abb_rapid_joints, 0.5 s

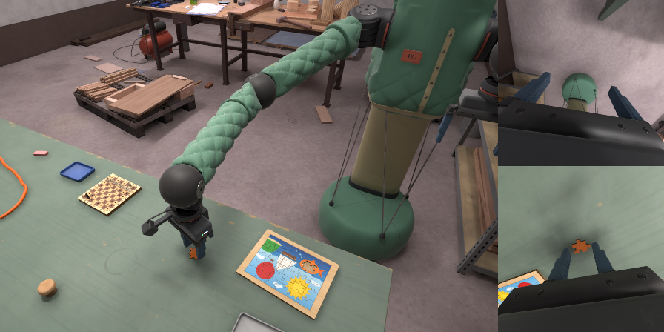R joints 75 27 -61 43 64 -94 27, 1060 -399 26, 0 0 -100, -28 -96 0, 41. L joints 82 42 -67 122 94 -108 79, 630 122 235, 0 0 -100, 0 -100 0, 110. Torso joints 605. Camera 1383 -84 637, -69 -35 -63, -45 89 0
T_ROB_R: MoveAbsJ [74.7,27.4,-60.6,43.3,64.4,-94.0,27.5], vmax, fine, tool0;
T_ROB_R: g_MoveTo 41.1;
T_ROB_L: MoveAbsJ [81.9,42.1,-66.5,122.0,93.9,-108.4,79.2], vmax, fine, tool0;
T_ROB_L: g_MoveTo 110.0;
Set_torso [605.3];

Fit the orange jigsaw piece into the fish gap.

T_ROB_R: MoveAbsJ [74.1,27.2,-60.5,42.9,64.2,-93.3,27.3], vmax, fine, tool0;
